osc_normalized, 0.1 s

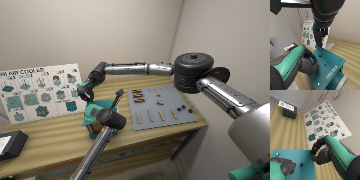R 532 132 188, -1 5 -100, 55 84 4, 18, tips 14 31 125, 23 65 125, 6 64 125, -10 43 56, -22 42 51. L 446 79 168, 49 -2 -87, -45 -86 -23, 4, tips 16 -33 124, 16 -62 126, 6 -43 74, -10 -40 66, -22 -39 59. Base. Head -14 41. Camera 90 -20 616, 72 -18 -67, -23 -97 1

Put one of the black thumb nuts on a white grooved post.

[0.000, 0.002, -0.005, 0.000, 0.000, 0.000, 0.93, 0.000, 0.000, 0.000, 0.000, 0.000, 0.000, 0.000, 0.000, 0.000, 0.000, 0.000, 0.000, 0.000, 0.000, 0.000, 0.000, 0.000, 0.000, 0.000, 0.000, 0.000, 0.87, 0.000, 0.000, 0.000, 0.000, 0.000, 0.000, 0.000, 0.000, 0.000, 0.000, 0.000, 0.000, 0.000, 0.000, 0.000, 0.000, 0.000, 0.000, 0.000, 0.000]
